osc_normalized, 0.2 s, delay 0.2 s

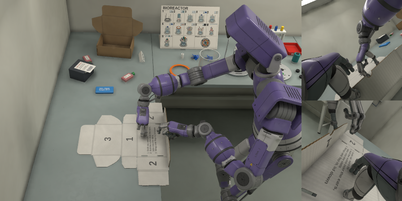R 564 -100 818, 1 -3 -100, 9 100 -3, 52, tips 15 14 124, 23 80 125, 6 82 125, -10 40 66. L 463 0 892, 53 -16 -83, -80 24 -56, 52, tips 14 -13 125, 24 -80 125, 6 -79 125, -10 -40 66. Base. Camera 624 1122 2137, -5 -74 -67, -100 3 4

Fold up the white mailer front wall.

[-0.003, -0.001, 0.004, 0.000, 0.000, 0.000, -0.22, 0.000, 0.000, 0.000, 0.004, -0.008, 0.002, -0.004, -0.011, 0.003, 0.000, 0.000, 0.000, 0.088, 0.001, -0.058, 0.000, 0.000, 0.000, 0.32, 0.000, 0.000, 0.000, 0.000, 0.000, 0.000, 0.000, 0.000, 0.000, 0.000, 0.000, 0.000, 0.000, 0.000, 0.000]
